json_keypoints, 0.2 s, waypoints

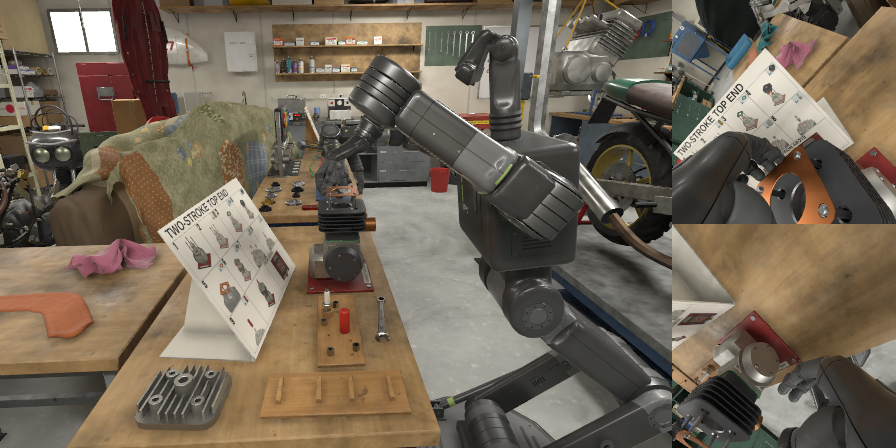R 414 -304 223, -26 97 0, 2 1 -100, 66, tips 15 6 124, 24 87 125, 6 88 126, -10 40 66, -21 39 59. L 397 -108 244, 0 17 -99, -100 -7 -1, 79, tips 16 -2 124, 21 -96 125, 4 -97 125, -12 -93 121, -28 -93 108. Base. Camera 370 893 499, 4 -94 -33, -100 -4 -2
{"right": {"points": [445.4, -419.9, 223.1, 413.2, -304.3, 266.4, 414.9, -303.8, 180.2], "thumb": [15.2, 6.1, 124.5], "index": [23.5, 87.0, 125.3], "middle": [6.2, 87.6, 125.5], "ring": [-9.6, 40.4, 65.7], "little": [-21.1, 38.8, 59.1]}, "left": {"points": [397.0, -128.5, 362.2, 347.2, -111.7, 243.4, 446.5, -105.2, 244.3], "thumb": [15.5, -2.1, 124.2], "index": [21.0, -96.4, 125.5], "middle": [4.2, -96.8, 125.2], "ring": [-12.5, -93.4, 121.5], "little": [-27.6, -92.7, 108.0]}, "base": [0.0, 0.0, 0.000]}

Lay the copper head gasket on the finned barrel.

{"right": {"points": [445.0, -420.1, 222.5, 413.4, -304.6, 266.4, 414.4, -303.7, 180.2], "thumb": [14.5, 5.6, 124.7], "index": [23.5, 86.9, 125.3], "middle": [6.2, 87.9, 125.5], "ring": [-9.7, 40.1, 64.9], "little": [-20.8, 38.8, 59.1]}, "left": {"points": [397.6, -127.8, 342.5, 354.5, -110.8, 223.9, 439.6, -105.2, 224.4], "thumb": [15.1, -11.9, 125.0], "index": [20.9, -91.1, 126.3], "middle": [4.2, -93.7, 125.3], "ring": [-12.5, -93.0, 121.6], "little": [-27.7, -92.8, 108.1]}, "base": [0.1, 0.1, 0.000]}
